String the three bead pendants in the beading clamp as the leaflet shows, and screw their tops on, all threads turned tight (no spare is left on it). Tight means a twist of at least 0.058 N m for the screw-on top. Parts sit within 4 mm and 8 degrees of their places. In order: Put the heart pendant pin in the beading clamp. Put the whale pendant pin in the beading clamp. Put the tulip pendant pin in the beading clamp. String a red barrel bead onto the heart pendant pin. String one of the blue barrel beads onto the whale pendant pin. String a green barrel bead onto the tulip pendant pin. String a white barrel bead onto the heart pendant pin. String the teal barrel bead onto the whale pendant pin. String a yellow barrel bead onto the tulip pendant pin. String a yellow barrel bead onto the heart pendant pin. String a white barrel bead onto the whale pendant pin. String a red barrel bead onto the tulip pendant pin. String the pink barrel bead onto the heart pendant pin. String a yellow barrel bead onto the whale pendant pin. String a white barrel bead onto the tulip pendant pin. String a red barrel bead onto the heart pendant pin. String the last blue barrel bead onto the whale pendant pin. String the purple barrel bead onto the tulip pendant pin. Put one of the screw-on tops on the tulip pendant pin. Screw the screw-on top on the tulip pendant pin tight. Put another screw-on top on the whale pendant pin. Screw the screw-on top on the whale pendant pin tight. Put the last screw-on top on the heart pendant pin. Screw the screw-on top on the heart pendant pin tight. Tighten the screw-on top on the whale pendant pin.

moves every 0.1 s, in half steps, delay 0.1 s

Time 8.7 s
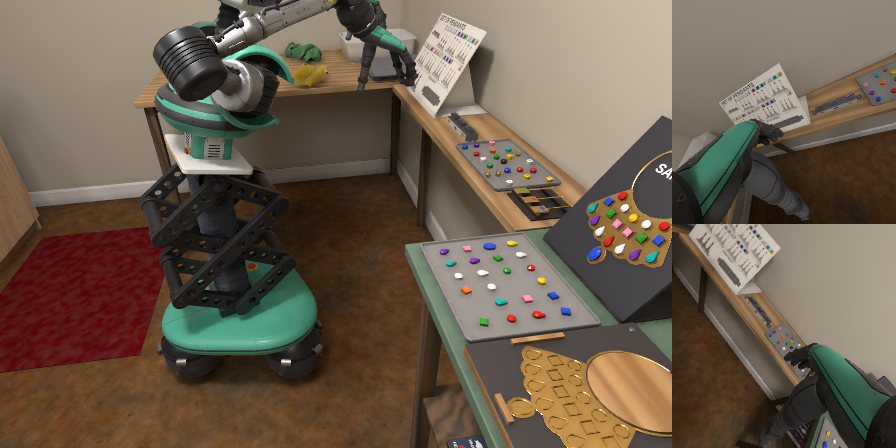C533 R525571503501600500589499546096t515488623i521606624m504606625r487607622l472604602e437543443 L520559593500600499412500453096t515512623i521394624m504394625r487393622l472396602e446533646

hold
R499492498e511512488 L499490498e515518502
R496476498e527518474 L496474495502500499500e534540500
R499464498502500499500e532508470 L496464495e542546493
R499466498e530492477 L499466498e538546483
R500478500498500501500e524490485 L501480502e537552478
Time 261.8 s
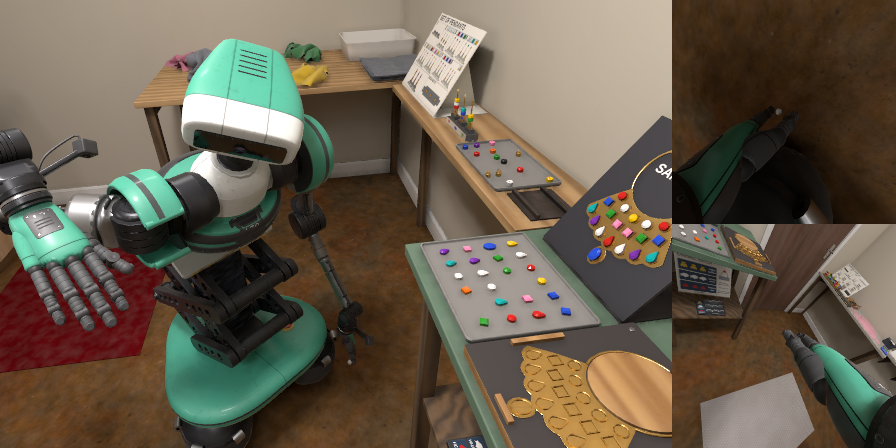C533 R407603369501600500572500431030t557603574i527643597m505653602r482645597l460623585e328598424 L486806505437572471455436438049t569413586i534354594m506343598r477352593l450376582e471683536

hold
hold
Rt501500500
hold
hold
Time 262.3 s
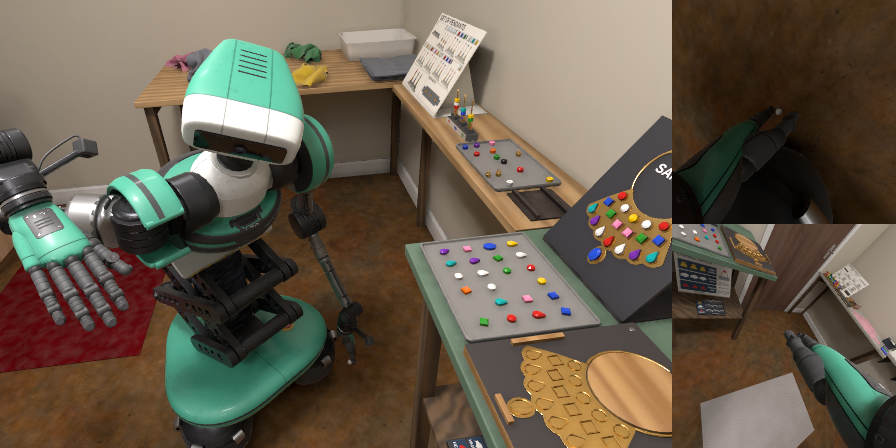C533 R407603369501600500572500431029t556604574i527643597m505653602r482645597l460623585e328598424 L486806505437572471455436438049t569413586i534354594m506343598r477352593l450376582e471683536

Rt501500500
hold
hold
Rt497501500
Rt496501500
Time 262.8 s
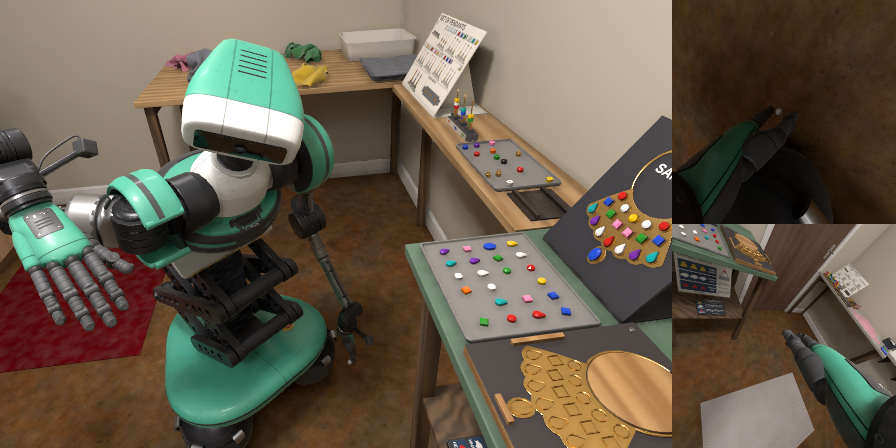C533 R407603369501600500572500431030t557604574i527643597m505653602r482645597l460623585e328598424 L486806505437572471455436438049t569413586i534354594m506343598r477352593l450376582e471683536

Rt497501500
Rt502499500
Rt502499500
hold
hold
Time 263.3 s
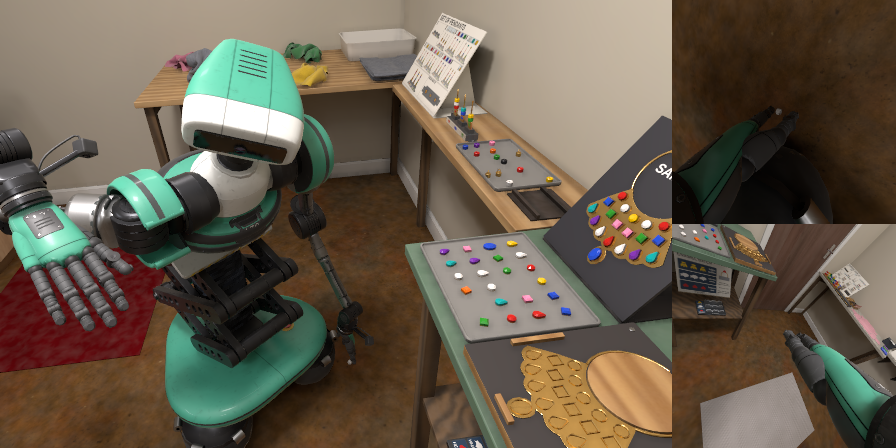C533 R407603369501600500572500431029t555604574i527643597m505653602r482645597l460623585e328598424 L486806505437572471455436438049t569413586i534354594m506343598r477352593l450376582e471683536

L507488515498520501500
L515476529497542500500
L517472538496554498500
L514472541494562500500
L515474545494570500500
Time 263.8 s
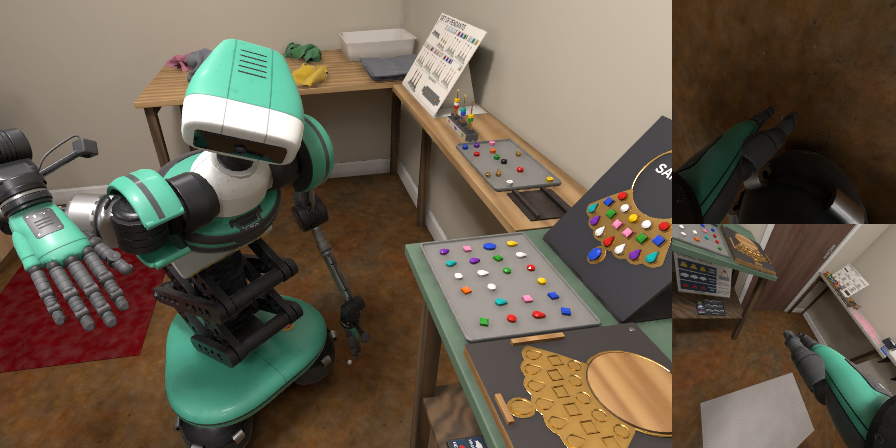C533 R407603369501600500572500431029t555604574i527643597m505653602r482645597l460623585e328598424 L489800513431572495435435461049t569413586i534354594m506343598r477352593l450376582e474679544

L516476549494574500500
L522478553496578501500
L524478556494582502500e547468544
L529480554494582502500e551466540
L533482553495582504500
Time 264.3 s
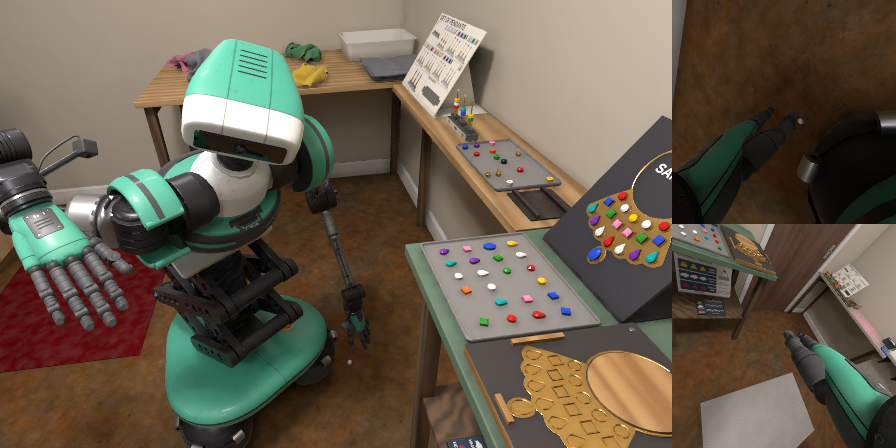C533 R407603369501600500572500431029t555604574i527643597m505653602r482645597l460623585e328598424 L496794529444572541427434519049t569413586i534354594m506343598r477352593l450376582e484671556

L538484549495580504500
L540486542495576504500
L539488535498570504500
L538490528498564504500
L531494521498554504500
